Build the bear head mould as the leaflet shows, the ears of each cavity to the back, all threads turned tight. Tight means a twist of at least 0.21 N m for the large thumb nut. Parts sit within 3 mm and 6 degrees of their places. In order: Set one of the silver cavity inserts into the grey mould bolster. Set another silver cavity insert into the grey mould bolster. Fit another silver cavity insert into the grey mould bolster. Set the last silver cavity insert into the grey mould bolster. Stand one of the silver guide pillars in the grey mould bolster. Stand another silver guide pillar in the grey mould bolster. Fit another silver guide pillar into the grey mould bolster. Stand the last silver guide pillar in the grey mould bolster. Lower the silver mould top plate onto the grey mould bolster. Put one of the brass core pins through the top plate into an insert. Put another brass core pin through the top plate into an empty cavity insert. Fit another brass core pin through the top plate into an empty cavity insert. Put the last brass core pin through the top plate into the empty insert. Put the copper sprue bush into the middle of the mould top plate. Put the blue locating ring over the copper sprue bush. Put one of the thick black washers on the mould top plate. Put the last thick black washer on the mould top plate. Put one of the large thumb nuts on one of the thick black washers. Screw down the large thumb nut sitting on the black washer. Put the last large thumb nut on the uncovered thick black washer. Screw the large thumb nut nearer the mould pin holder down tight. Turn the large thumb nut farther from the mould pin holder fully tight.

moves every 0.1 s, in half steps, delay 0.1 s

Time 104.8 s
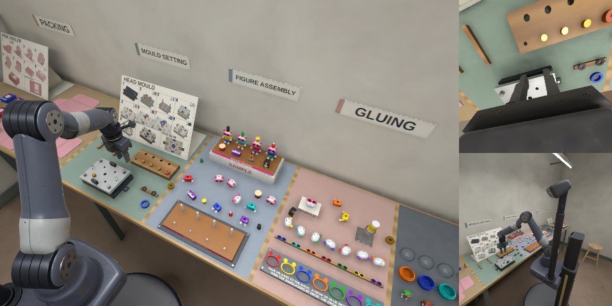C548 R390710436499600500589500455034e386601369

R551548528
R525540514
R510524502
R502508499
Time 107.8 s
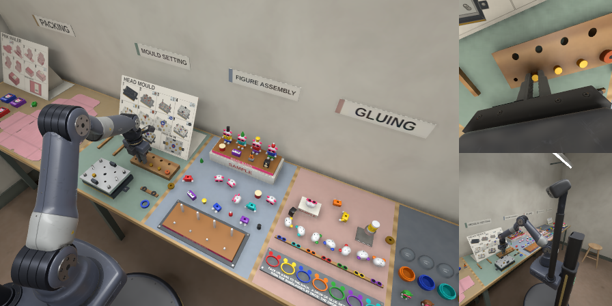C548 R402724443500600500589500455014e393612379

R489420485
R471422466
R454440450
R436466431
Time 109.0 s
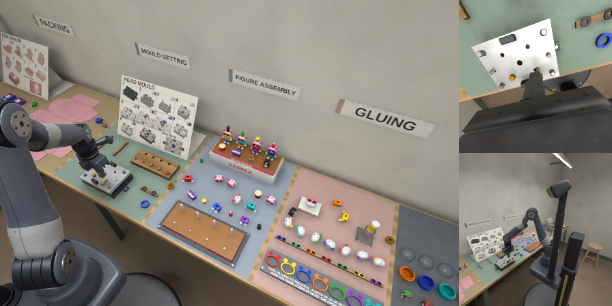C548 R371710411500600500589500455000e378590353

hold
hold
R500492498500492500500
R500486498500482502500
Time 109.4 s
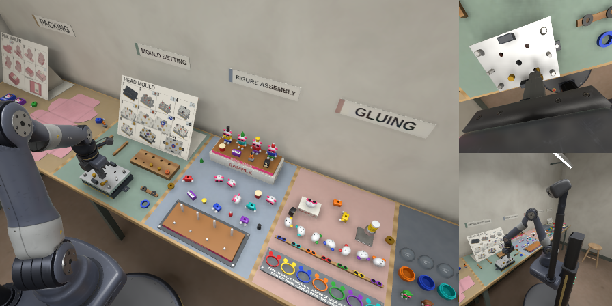C548 R371711411500600500589500455000e378591354

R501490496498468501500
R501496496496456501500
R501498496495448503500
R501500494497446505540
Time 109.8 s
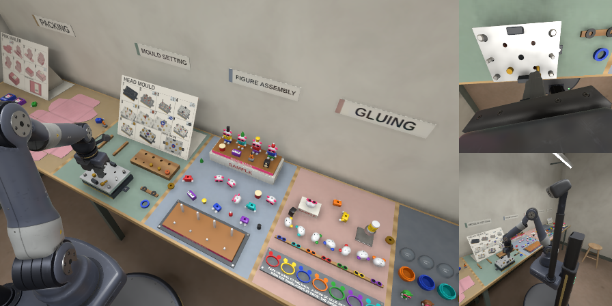C548 R371709411499600497598501481000e378590353

R501500494497448505540
R501500494497448505540
R501498494497448505534
R502498492497446505500
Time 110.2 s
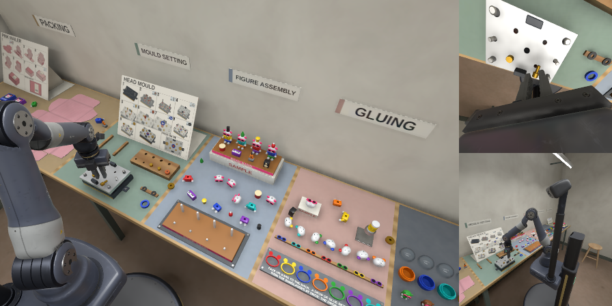C548 R371709410496600494598505521021e379591354

R502498492499446506500
R501498494499448506500
R501498494498448508500
R501500496498448508500
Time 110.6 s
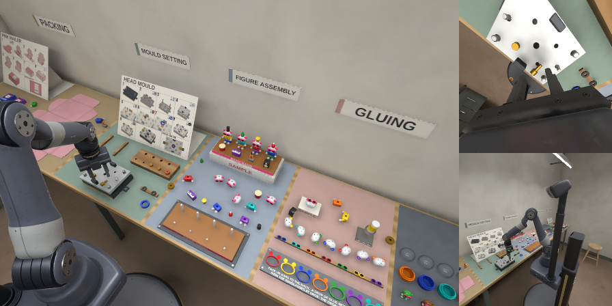C548 R371709408495599490581510558042e379591354

R501500496498446508500
R501502496498450508500
R501508496501464506500
R501514496501478504500
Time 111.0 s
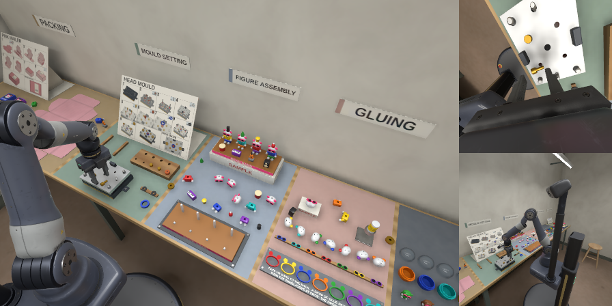C548 R371710408493599487553515584042e379592356

R501510496500490502500
R502502499
hold
R500498498500500500500
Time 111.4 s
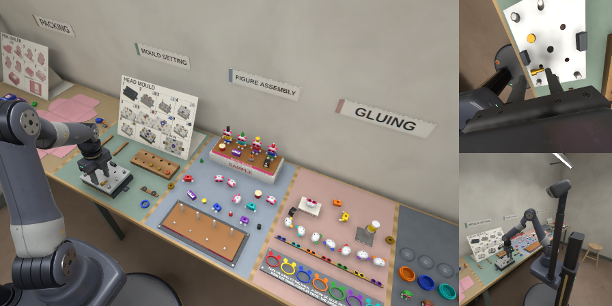C548 R371711408493599486547515587042e380593357

hold
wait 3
R502502499
R502506499498500501500
R502508499495500503500
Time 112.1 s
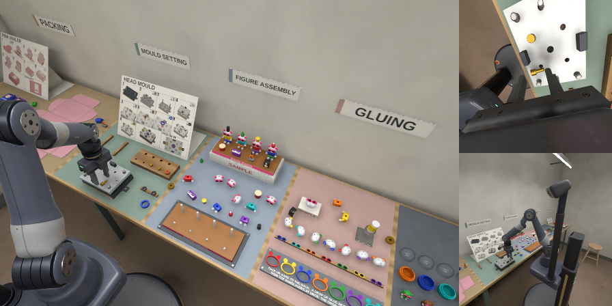C548 R371712408493599486547516587042e380593357

R502510499495500503500
R502510499
R502510499
R502510499
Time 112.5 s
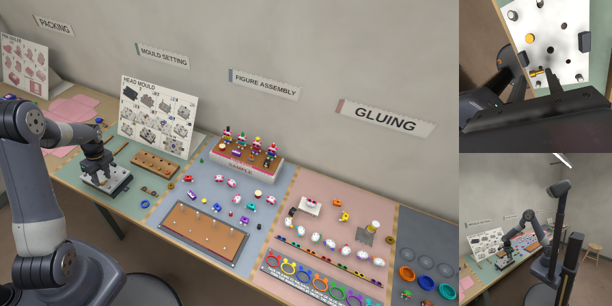C548 R372714408491598483546519587042e380595360

R500508498
hold
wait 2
R502500499
R502504499
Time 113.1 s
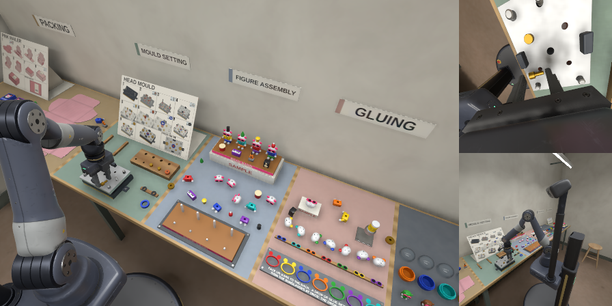C548 R372716408491598483546519587042e380595361

hold
hold
R500498500500500500460
hold
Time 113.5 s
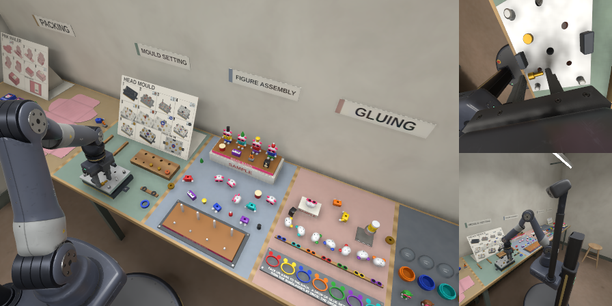C548 R372716408491598483546519587042e380596362

hold
hold
hold
hold
R500486498
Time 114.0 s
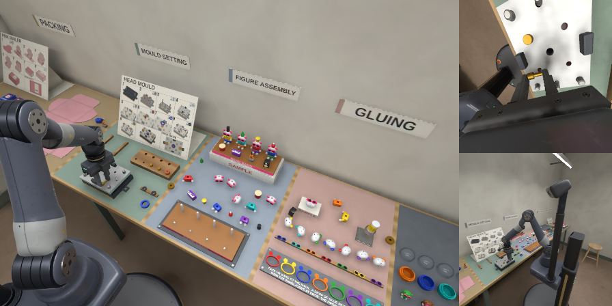C548 R372716408491598483546519587030e380596362

R500472498
R493462503500502500500
R482460508500508500500
R458474521500516500500
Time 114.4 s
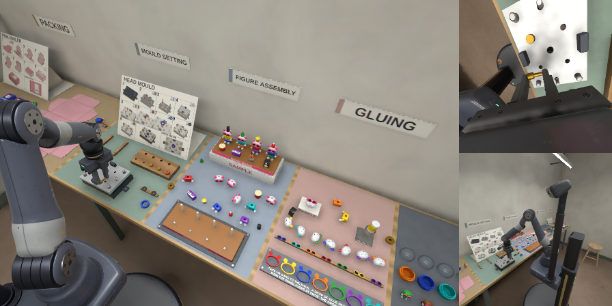C548 R371711408491598483547519586030e380594359

R432492535502524500500
R409502546502532500500
R394508555502540500500
R392530557500540502500
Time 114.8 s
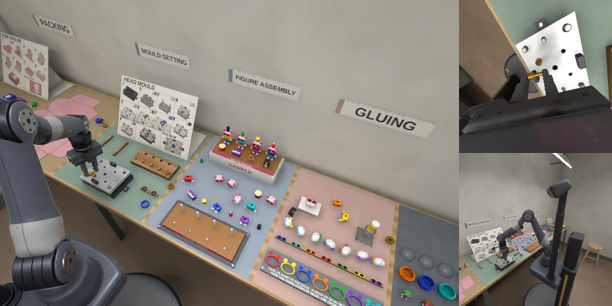C548 R357708416489598486561518577030e374596361

R397556552500538502500
R418576542501532502500
R441580531501522502500
R467560517501512502500
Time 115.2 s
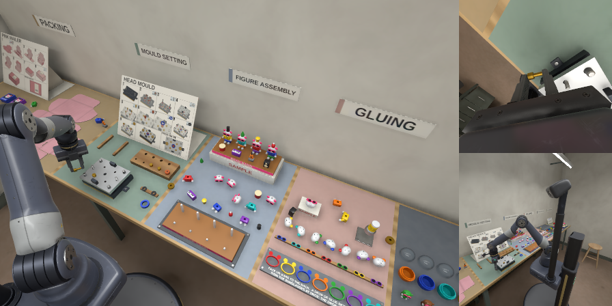C548 R335719427485598489580519557030e363607372

R486532505502506500500
R498512500
hold
hold
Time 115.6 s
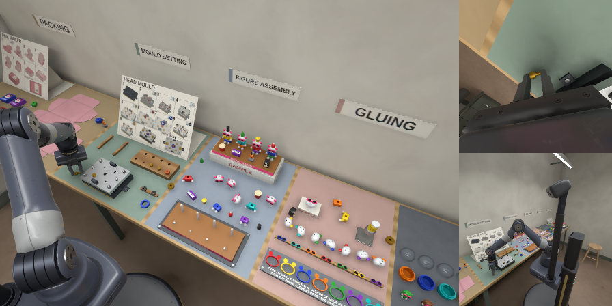C548 R330728430484598490583519552016e359613377

hold
hold
hold
R500498498500500500520
hold
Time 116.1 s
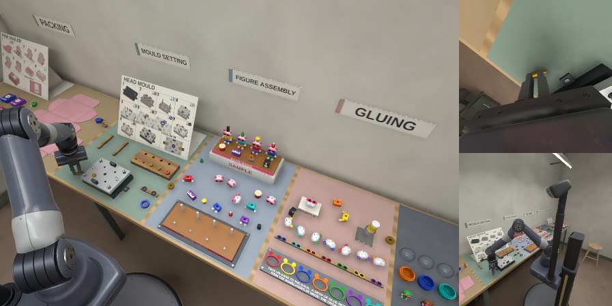C548 R330728430484598490583519552011e359613377

hold
hold
hold
hold
R502494499502498499500
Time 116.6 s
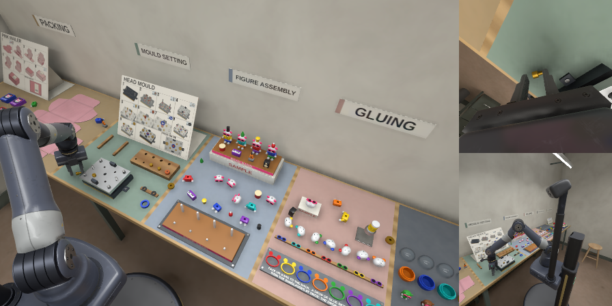C548 R330728430484598490583519552031e359613377

R502484499503492497500
R502476500506482491500
R504478501512470484500
R504484499515460479500
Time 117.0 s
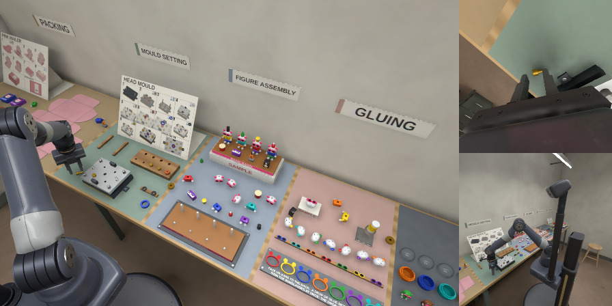C548 R330725430490599493579512561031e359612375

R502492500514456477500
R502496500512456474500
R502498499511456472500
R500498498507456471500
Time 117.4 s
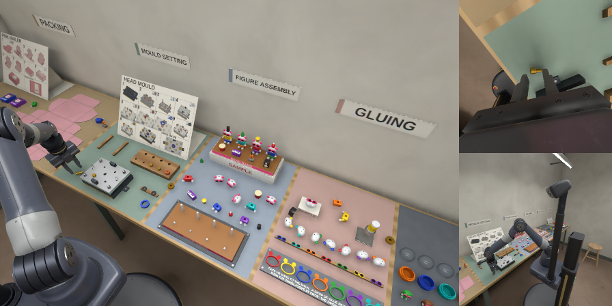C548 R331724430509600503555493583031e354610371

R499498498505456470500
R497496497503458470500
R497496497501458469500
R496496499499458469500
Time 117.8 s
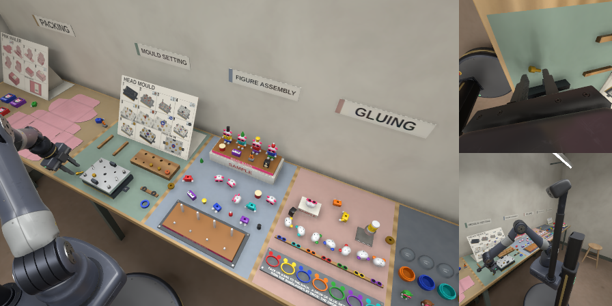C548 R330723430530595512522481596031e347611369

R499496498498460467500
R500496498494460464500
R500494498492462463500
R502494499492464465500
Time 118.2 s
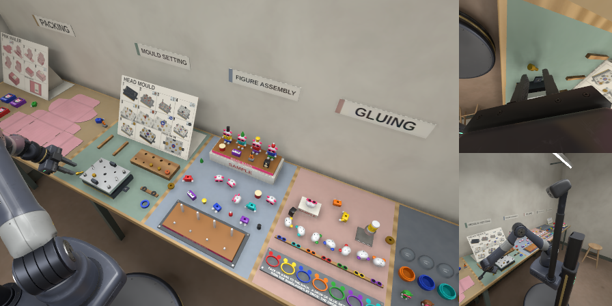C548 R330722430548585521486483598031e340615368

R504496499490466465500
R504500501489470467500
R502506500493480476500
R502510499497488487500
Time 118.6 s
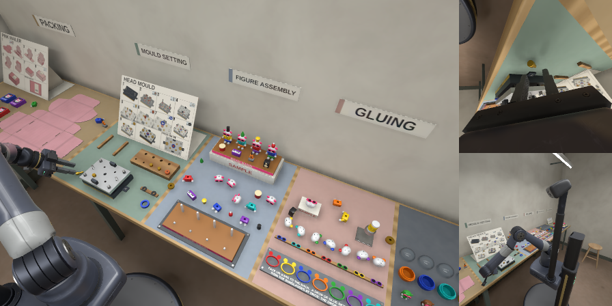C548 R330722430562573529461497592031e334620367

R502506499
R502502499499500498500
hold
R500500498500500500500
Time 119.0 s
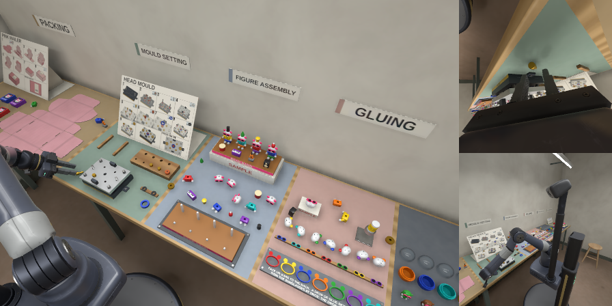C548 R330724430564571529458501591031e332622368

hold
hold
R502498500
hold
hold
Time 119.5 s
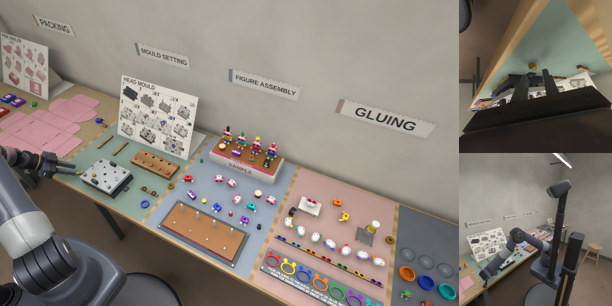C548 R330724430564571530458500591031e332622368

hold
R502498499500496500500
R503500497500490500500
R505510497500484500500
R505520497500482502500
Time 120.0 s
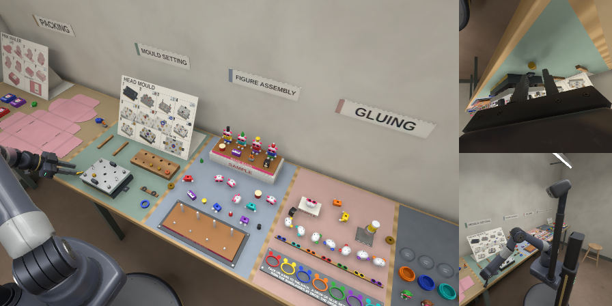C548 R331724430563571532455500589031e332621367

R502522499
R502518499500496500500
R502514500
R500508498
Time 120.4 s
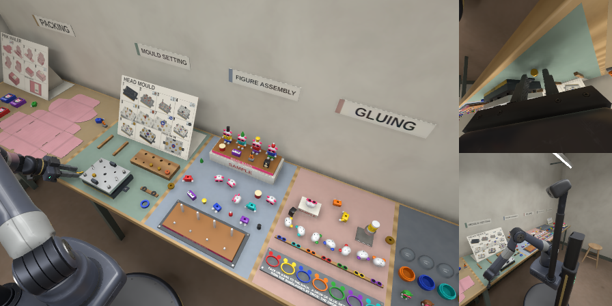C548 R331728430560571537447500585031e332622367

R500502498
hold
R502500499500500500469
hold
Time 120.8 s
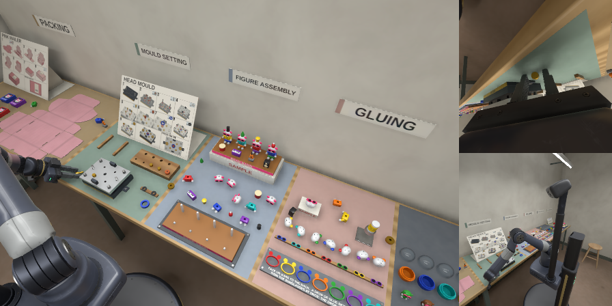C548 R331729430560571537447500585031e331623368

hold
hold
hold
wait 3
R500488498500500502500
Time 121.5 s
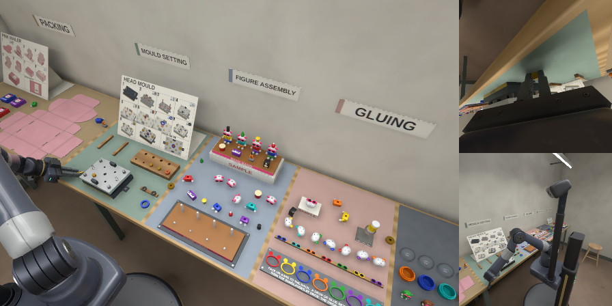C548 R331729430560571537447500585013e331623368

R500476498497500505500
R499460498490500518500
R497456497481500530500
R497470495476502540500
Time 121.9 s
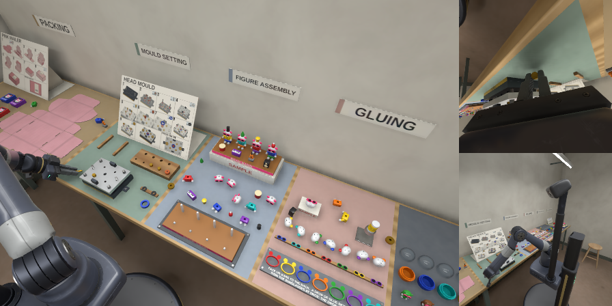C548 R331725430555576535447500585013e335618366

R497490495473502543500
R497500495473500543500
R497500497473500543500
R499500498473500543500
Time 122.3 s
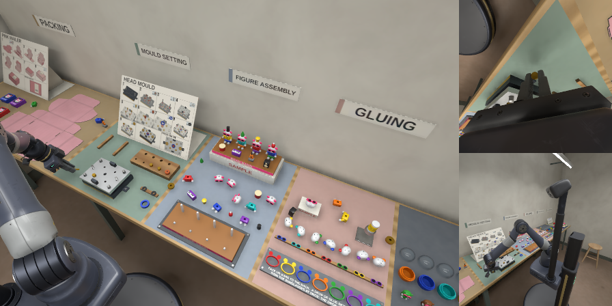C548 R330722429528594518447500585013e347609366

R499500498471500545500
R497500495471502545500
R497500495471502545500
R495498495473500545500
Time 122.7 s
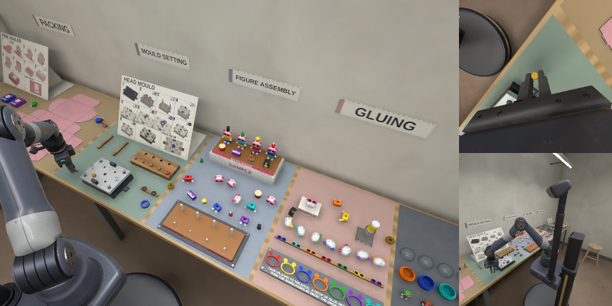C548 R329722429495600497447500585013e357608371

R493496494473500545500
R494500492474500541500
R495506495476500540500
R495514495483500527500
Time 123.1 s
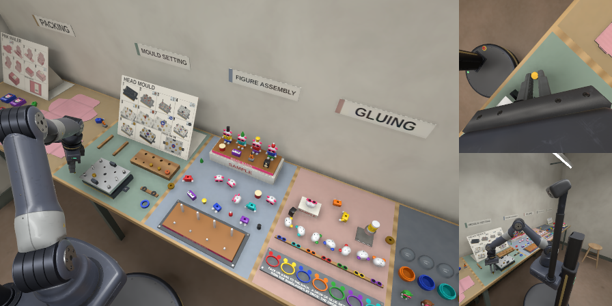C548 R328721428464590477447500585013e365614379

R499518496493500513500
R499512496497500505500
hold
hold
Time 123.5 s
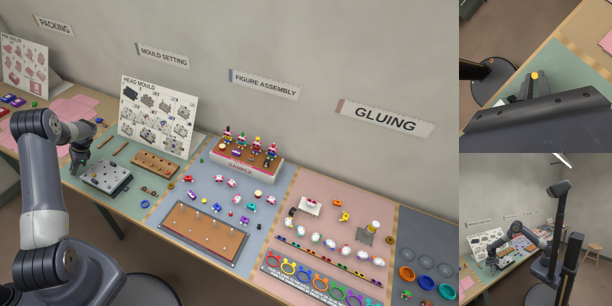C548 R327725427452582470447500585013e367620384

hold
hold
R500500498
R500502498
hold
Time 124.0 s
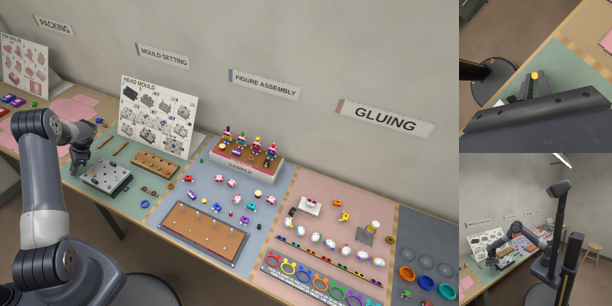C548 R327725427452582469447500585013e367620384

R500502498
hold
R502502499
R500498498
hold
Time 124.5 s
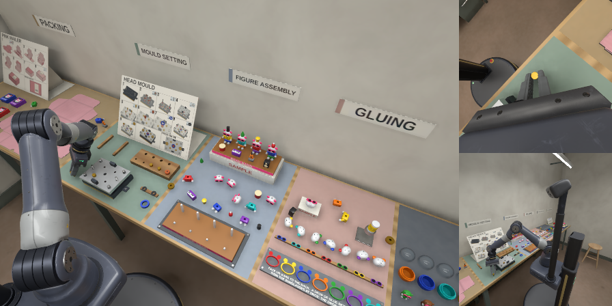C548 R327726427452582469447500585013e367620384

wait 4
R502498499
R502498499500500500514
hold
hold
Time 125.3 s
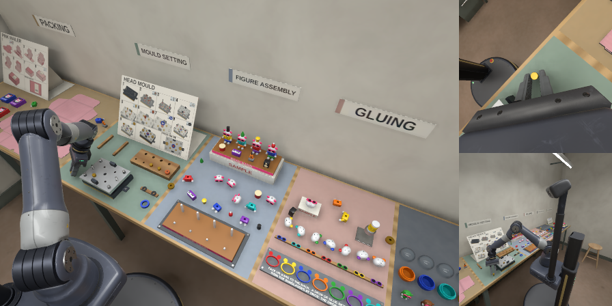C548 R327726427452582469447500585023e367620384

hold
R500496498
R500486498500502500500
R500474498499506496500
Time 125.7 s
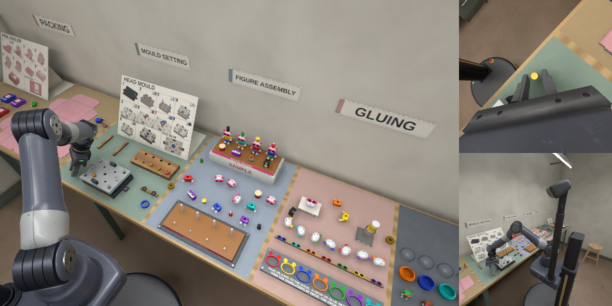C548 R327725427452582469447500585027e367620384

R502468499497518487500
R502468499493532478500
R500480498489546469500
R500494498488558464500
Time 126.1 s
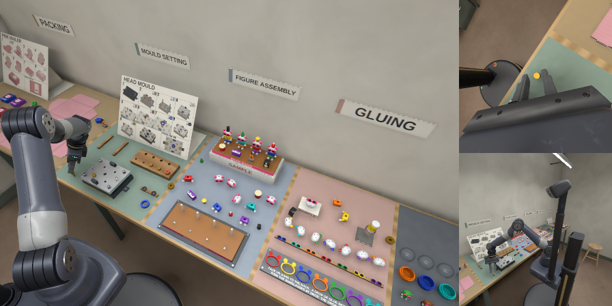C548 R327719428457587474464510593027e367615380

R500500500490564463500
R499500498492566463506
R499500498494568464500
R499500498498570467500
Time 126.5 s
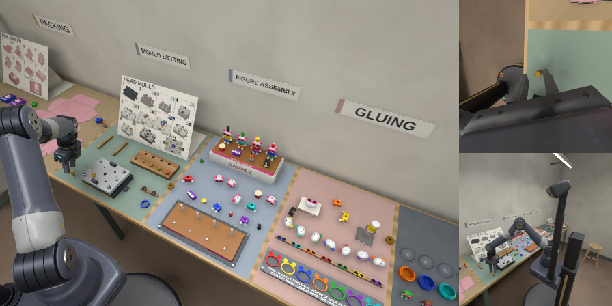C548 R327719427473595484516521597033e363610375

R499500498501570469500
R500498498505568470500
R500498498506566475500
R502500499509560480500
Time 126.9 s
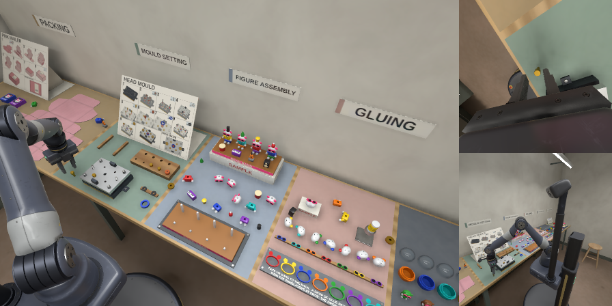C548 R326720427491599495566510575033e358608371

R502504499508542485500
R502508499504522493500
R502506499
R500502498500502500500
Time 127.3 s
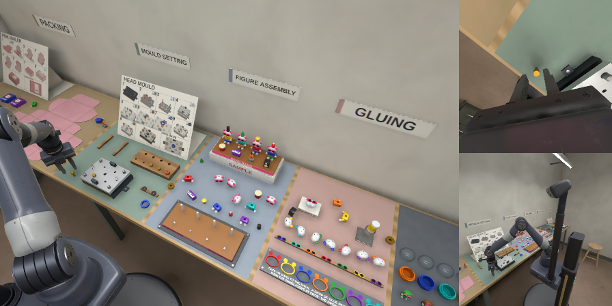C548 R327721427500600500584500555033e354607369

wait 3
R502498499
hold
hold
R502506499
R505514497
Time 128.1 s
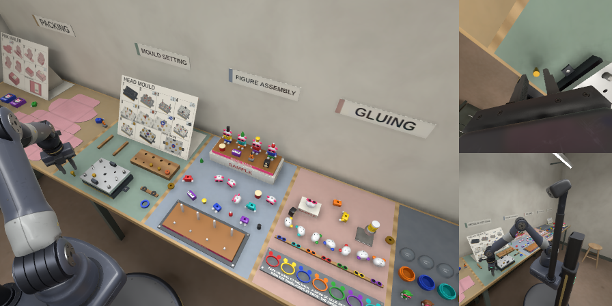C548 R327721427500600500584500555033e354608369

R505516497
R504516499
R502512499
R500508498
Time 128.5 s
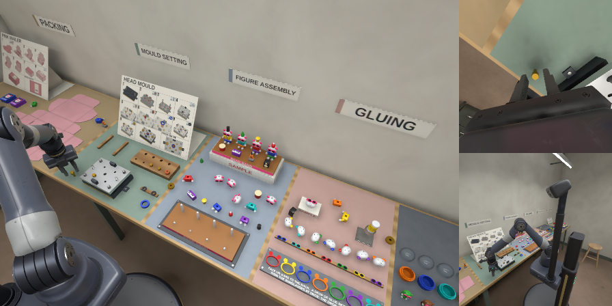C548 R327725427500600500584500555033e354609371

R500504498
hold
hold
R500498498500500500467
hold
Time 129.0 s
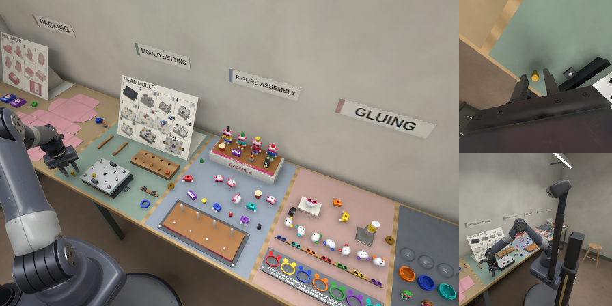C548 R327726427500600500584500555033e354610371

hold
hold
hold
hold
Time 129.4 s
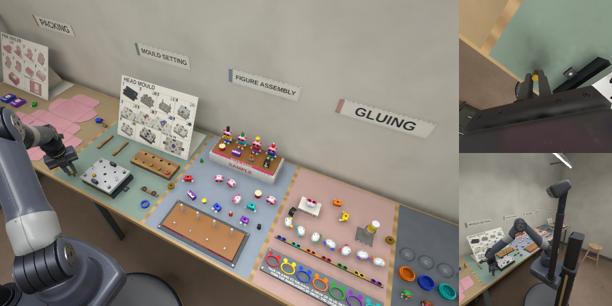C548 R327726427500600500584500555014e354610371

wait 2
R502488499
R502472499500502500500
R509440496500506500500
R518416492500514500500
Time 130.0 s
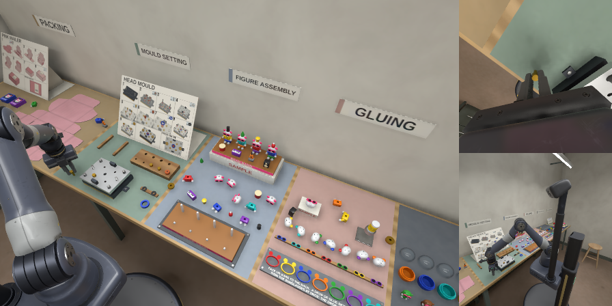C548 R327723427500600500584500554013e354608370

R543420483500530500500
R568440473500546500500
R595466465500562500500
R611486458500574500500
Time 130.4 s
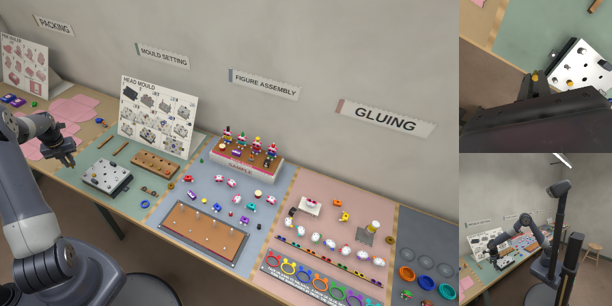C548 R337708424500600500594500534013e362598361

R618496454500578500500
R613500455500574500500
R593508464500562500500
R568518473499548498500
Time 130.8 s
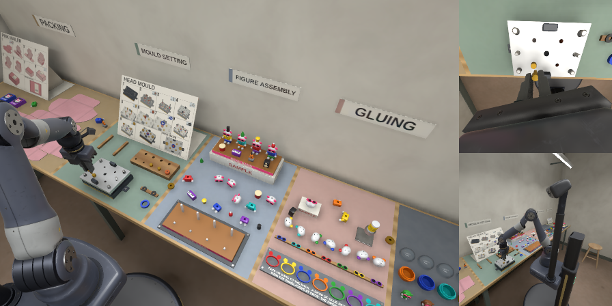C548 R361706415499600500598501478013e374591353

R541526483499530498500
R518524492500514500500
R507514497
R502504499
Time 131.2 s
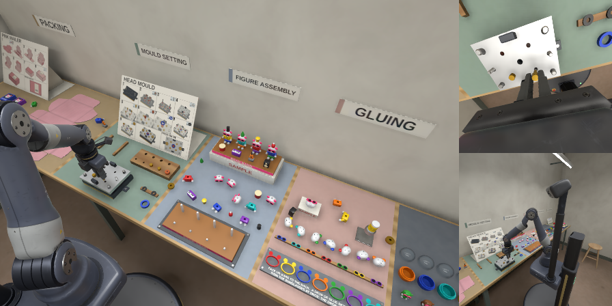C548 R371711411500600500589500455013e378591354

hold
hold
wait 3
R500502498
R500506498
